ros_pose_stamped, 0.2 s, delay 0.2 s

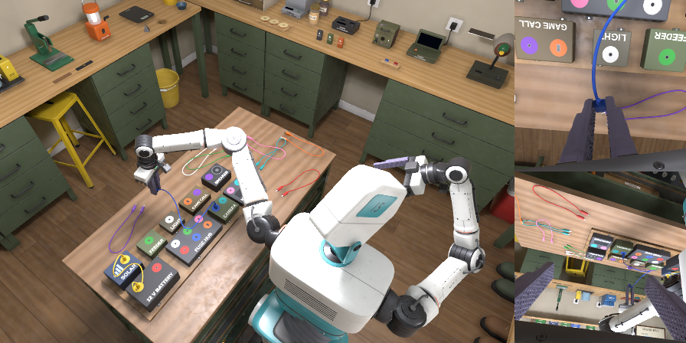R 382 21 381, -15 78 -61, -98 -19 0, 128. L -1 720 194, -1 8 -100, -97 -24 -1, 16. Base. Camera -456 -76 1325, 52 36 -77, 58 -82 1
right_pose: {position: {x: 0.3818, y: 0.0209, z: 0.3807}, orientation: {x: -0.693, y: 0.571, z: 0.338, w: 0.280}}
right_gripper: {position: 0.1280}
left_pose: {position: {x: -0.0012, y: 0.7200, z: 0.1936}, orientation: {x: -0.786, y: 0.616, z: 0.028, w: 0.027}}
left_gripper: {position: 0.0158}
base: {forward: 0.0000, left: 0.0000, turn_left: 0.000}

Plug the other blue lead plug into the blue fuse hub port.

right_pose: {position: {x: 0.3819, y: 0.0208, z: 0.3806}, orientation: {x: -0.693, y: 0.572, z: 0.338, w: 0.280}}
left_pose: {position: {x: -0.0404, y: 0.6522, z: 0.2375}, orientation: {x: -0.891, y: 0.448, z: -0.070, w: -0.030}}
left_gripper: {position: 0.0003}
